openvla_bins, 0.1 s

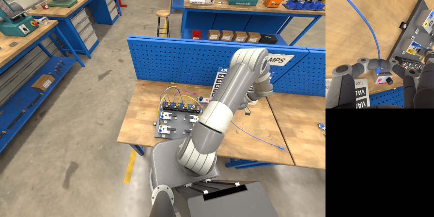R 476 24 896, -46 48 74, -85 -2 -52, 0, tips 0 -13 158, 30 114 166, 0 6 161, -30 113 166. Base. Camera 890, 0 -52 -85

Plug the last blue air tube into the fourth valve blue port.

124 131 120 113 129 147 0 128 127 129 128 128 128 128 130 130 128 129 127 128 128 128
